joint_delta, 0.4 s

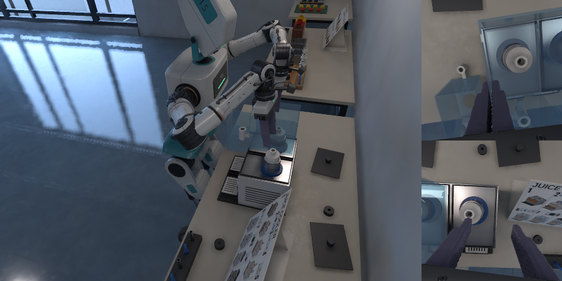R joints 117 59 -84 106 105 -110 55, 424 -301 1120, 15 -2 -99, -10 -100 0, 67. L joints 116 6 -91 83 116 -94 -102, 409 -37 1074, -1 0 -100, 0 -100 0, 3. Torso joints 340. Base. Camera 537 -1153 1809, -29 72 -63, 94 32 -6

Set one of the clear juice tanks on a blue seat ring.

R500500500501500500501500 L483508495521486518508498
